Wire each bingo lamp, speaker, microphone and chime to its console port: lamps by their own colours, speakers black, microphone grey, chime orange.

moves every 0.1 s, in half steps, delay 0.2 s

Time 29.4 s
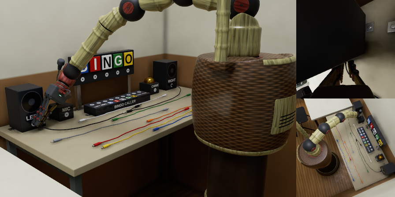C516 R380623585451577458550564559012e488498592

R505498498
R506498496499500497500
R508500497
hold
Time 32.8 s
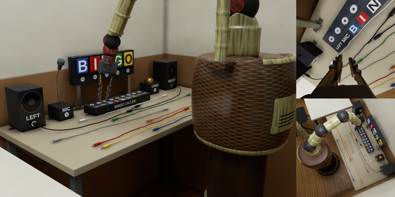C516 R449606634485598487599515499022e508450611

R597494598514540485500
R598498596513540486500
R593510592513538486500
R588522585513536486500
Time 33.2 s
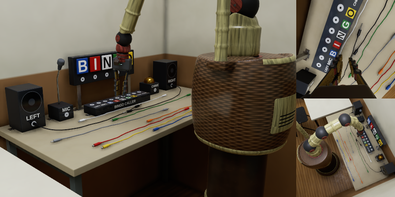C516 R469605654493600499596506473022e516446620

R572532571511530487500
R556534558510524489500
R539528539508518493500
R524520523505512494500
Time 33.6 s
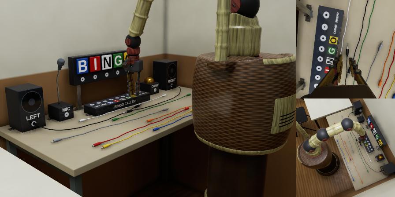C516 R485610670502600506587501451022e522449628

R513510511
hold
hold
hold
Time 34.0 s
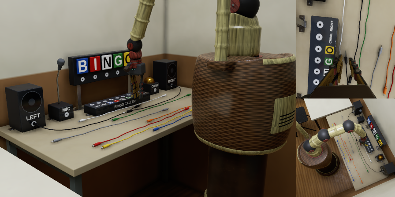C516 R489614675506599508584499445022e522454631

R498508490496500503500
R492522480496500505500
R487538472493500505500
R484544472493500505500
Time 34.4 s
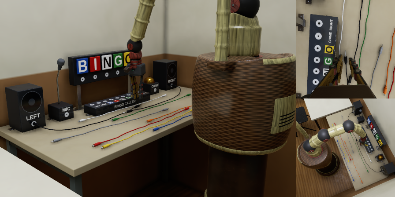C516 R489616673505600507584499445022e522454632

R492546480494500504500
R499538493
R503526499
R503516499
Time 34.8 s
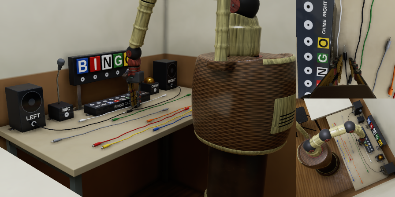C516 R486626669503600503584499445022e519462633

R506510496500500500478
R506510496500500500500
hold
hold
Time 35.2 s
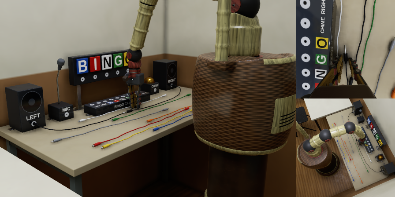C516 R486627669502600503584500445022e519465633

hold
hold
R510508494
hold
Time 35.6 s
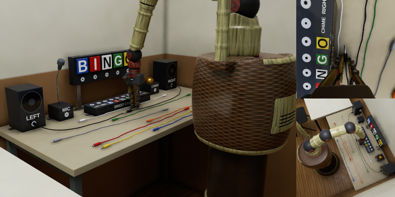C516 R485628670501600503584501445013e519465634

hold
hold
R510498494
R510488494
R504466491497502501500
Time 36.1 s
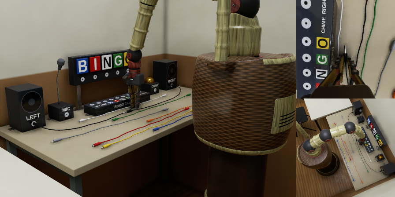C516 R485628670501600503584501445012e519465634

R498444490496506505500
R494430481488514512500
R489428472479524521500
R481434466473532529500
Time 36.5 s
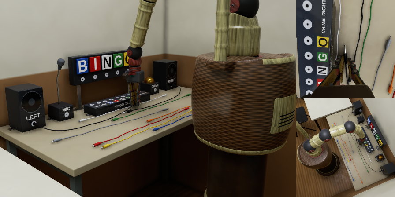C516 R485622668500600502583501444012e520459632

R478444463470536534500
R475448459467542540500
R474446454463548544500
R469446454460552550500
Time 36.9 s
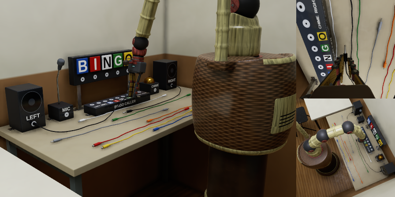C516 R482611662485598489571503430012e528449633

R464452456459552551500
R458464464463552553500
R450476471468552556500
R442492478478550558500
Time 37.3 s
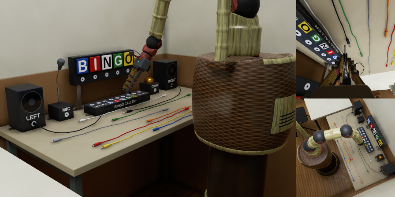C516 R475599651446581476538498408012e538447633

R437506483487548558500
R435514488501546558500
R435516491512544557500
R437516492517540553500
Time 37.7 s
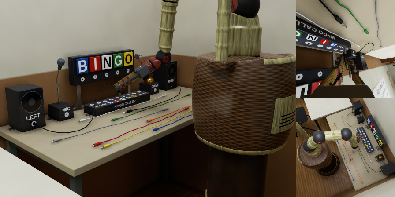C516 R463597646414550489507490401012e538461633

R438516494518532545500
R438514499516524535500
R438510503513516524500
R443506508508508515500
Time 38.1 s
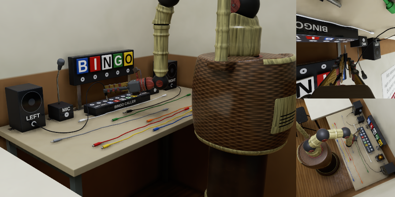C516 R449601645403516517482498402012e526486625

R448504510504504506500
R463502508
R475498506
R488498503
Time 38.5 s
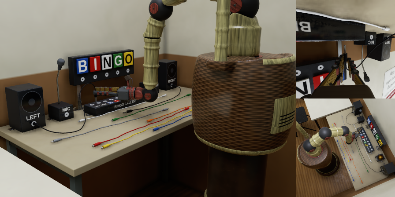C516 R438604646403503525475502403012e518499619

hold
hold
hold
R501502498
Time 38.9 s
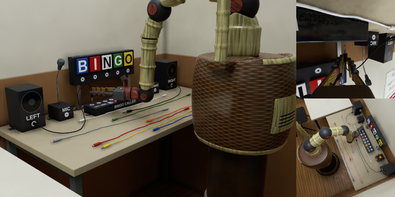C516 R432604648403503525475502403012e517499618

R501508498498498499500
R501514498
R502514501499498502500
R503518499500496500500
R504522500500492500500
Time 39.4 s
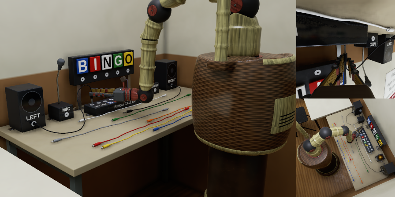C516 R432606647403504524476501403012e516501618

R505524498499490497500
R508526497500490496500
R511526496498492495500
R511528496498494495500
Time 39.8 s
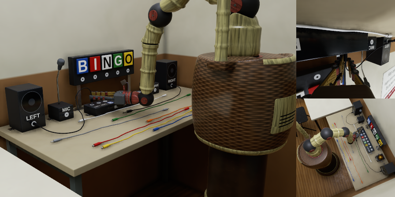C516 R432611648402503520480501402012e518506620

R512532495497496492500
R509526495499494493500
R509518495498494495500
R509518495498494495500
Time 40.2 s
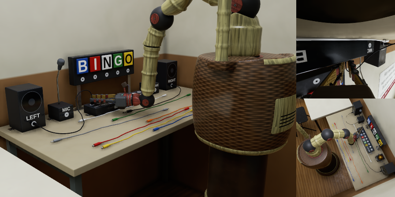C516 R432615648401504515485501401012e519510622

hold
hold
R508510497497498496500
R505502498498498499500
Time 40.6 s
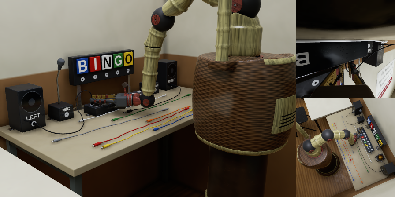C516 R432615648401503511489502401012e520511624

R504496500
R503492499500500500500
R503492499499500502500
hold
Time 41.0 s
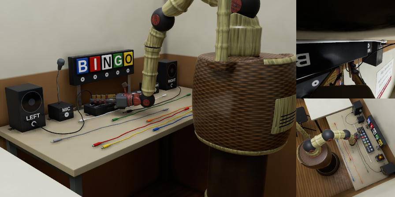C516 R432615648401503510490501400012e521511624

hold
R503492499499500502510
hold
hold
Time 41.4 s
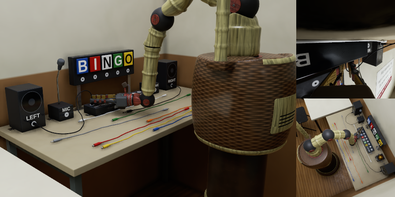C516 R432615648401503510490501400012e521510624

hold
R504498500500500500500
hold
hold
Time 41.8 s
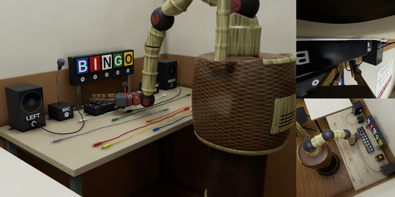C516 R432614648400503510490501400022e521510624

R503496499
hold
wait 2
R510496498
R521494497
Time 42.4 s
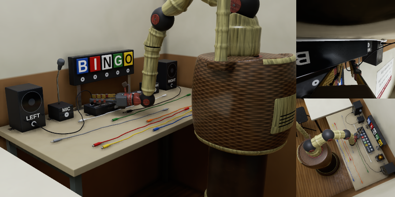C516 R432614648401503510490501400022e521510624

R540490495501498498500
R558484495502498496500
R579472494505494489500
R593460492508490479500
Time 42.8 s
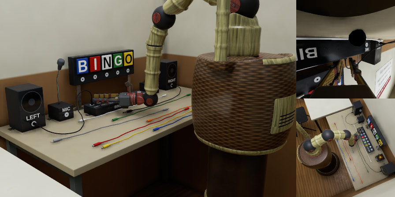C516 R438613647400504509491501400022e522509626

R600446500510486469500
R605440509513484464497
R609442527516482459500
R612452544516478454500
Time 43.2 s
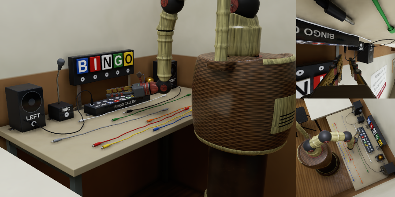C516 R457605647402520503498508400022e532491632

R607464568516478452500
R602478587516478452500
R595492602517478451500
R588502612517478451500
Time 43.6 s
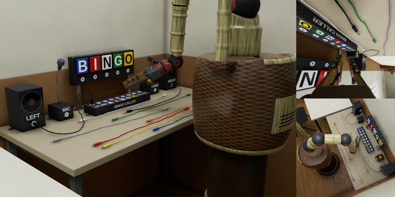C516 R479597657413550494516517403019e549463638

R583510618517480451500
R578514623517480451500
R577514624519480451500
R576514626520480450500
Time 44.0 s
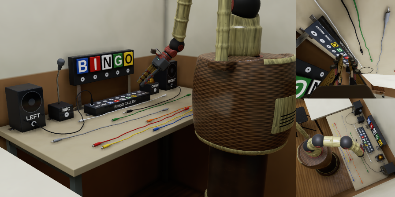C516 R497598679436576490537519409019e558451643

R577514624520482450500
R576514624520482450500
R574524618521480452500
R570532612521480452500
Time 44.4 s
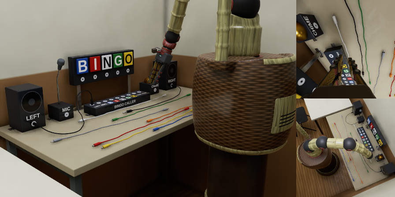C516 R513602705466594493555514418019e559451651

R561538594519484456500
R550538575516486463500
R534534550513490473500
R521524530509494482500
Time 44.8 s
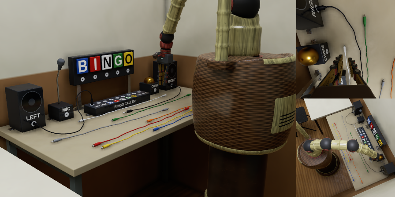C516 R527610727496600502569504427019e556461657

R509510513507496490500
R503502504504498495500
hold
R499496497
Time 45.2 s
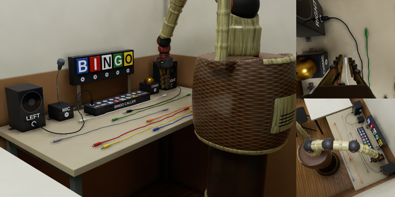C516 R531615733507600507572500431019e554469659

hold
hold
R497496496
R496496494
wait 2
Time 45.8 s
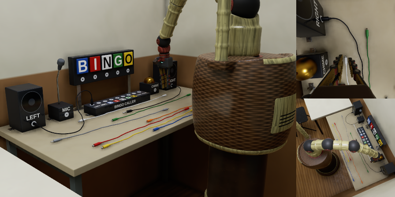C516 R530615733507599507572500431019e553470659

hold
R492506489496500503500
R485520480496498505500
R480536472495498506500
